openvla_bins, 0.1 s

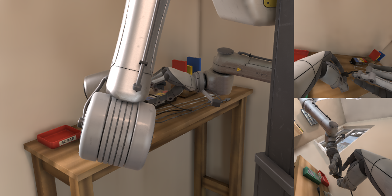R 5 -5 1043, -82 53 22, -55 -64 -54, 15, tips 15 29 134, 17 73 136, 7 47 81, -11 44 71. L -34 20 1047, 69 34 63, 64 10 -76, 3, tips 17 -37 122, 19 -65 124, 7 -48 70, -11 -45 63. Base. Camera 449, -4 -95 -31

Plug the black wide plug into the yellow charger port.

124 130 130 126 125 132 37 128 128 128 128 128 128 128 128 128 128 128 128 128 128 128 128 128 128 0 128 128 128 128 128 128 128 128 128 128 128 128 128 128 128
